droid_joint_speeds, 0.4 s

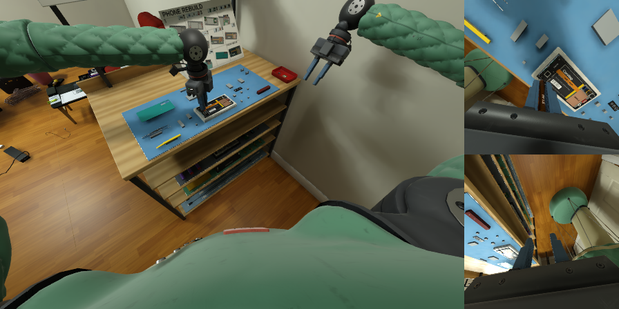R joints 76 79 -70 111 -60 93 -81, 614 -455 157, -21 45 -87, -91 -41 0, 34. L joints 97 28 -99 113 93 -83 139, 658 -32 83, 0 0 -100, 82 -58 0, 12. Torso joints 570. Base. Camera 130 -21 496, 54 -13 -83, -24 -97 0

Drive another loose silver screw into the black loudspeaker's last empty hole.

[0.00, 0.00, 0.00, 0.00, 0.00, 0.00, 0.00, 0.70, -0.05, 0.00, 0.05, -0.01, -0.01, -0.05, -2.08, 1.00, 0.002, 0.000, 0.000, 0.000]
